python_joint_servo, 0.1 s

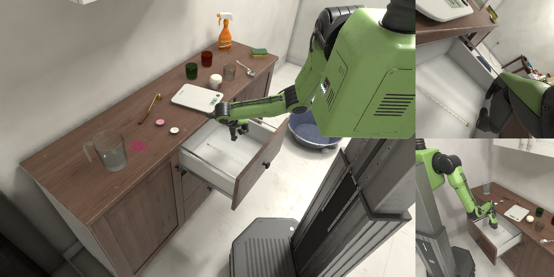R joints -6 22 80 -105 118, 247 -386 738, -18 17 -97, -60 -80 -3, 12, tips 17 28 106, 17 66 108, 6 44 74, -10 40 66. Torso joints 805. Camera 395 497 1625, 0 -70 -71, -100 -2 2
arm.servo_j([-0.101, 0.389, 1.402, -1.840, 2.055])
arm.gripper.move(0.012)
arm.move_thumb(0.017, 0.028, 0.106)
arm.move_index(0.017, 0.066, 0.108)
arm.move_middle(0.006, 0.044, 0.074)
arm.move_ring(-0.010, 0.040, 0.066)
torso.move(0.805)

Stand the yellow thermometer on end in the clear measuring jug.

arm.servo_j([-0.103, 0.392, 1.414, -1.849, 2.055])
arm.move_thumb(0.017, 0.027, 0.106)
arm.move_middle(0.006, 0.043, 0.074)
torso.move(0.793)
